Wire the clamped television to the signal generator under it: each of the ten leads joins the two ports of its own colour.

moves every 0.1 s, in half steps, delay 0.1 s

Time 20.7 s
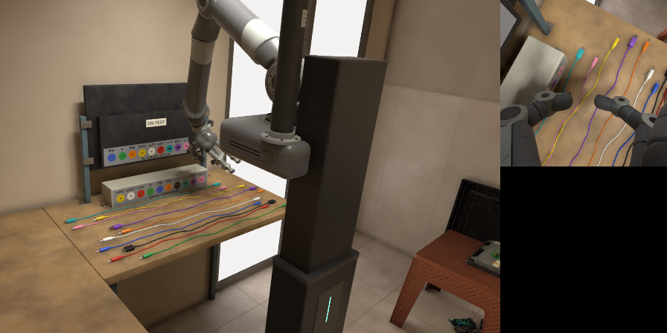C518 R467627634519591537591498458030t500472658i530625657m500526660r470625657e471474569

R527526539486530507500
R526526541486530507500
R521524540486530510500
R518524543487530513500
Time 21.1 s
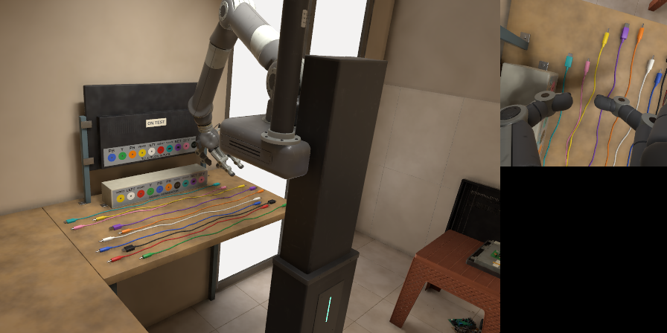C518 R472633643522595522578497438030t500472658i530625657m500526660r470625657e487481585

R515524543487528513500e568548549
R513526542490528512500e570554546
R508526543490530512500e571560541
R504524541490528515500e567564537
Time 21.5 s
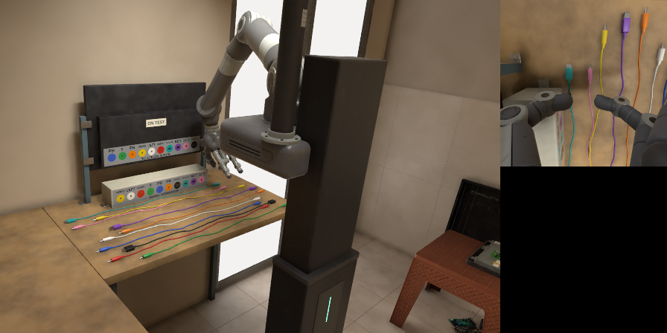C518 R475639652516598508562496422030t500472658i530625657m500526660r470625657e502492596

R501524539491528518500e562562529
R498526532492526516500e557564523
R495528526493522514500e546564518
R495528518495516511500e533556512
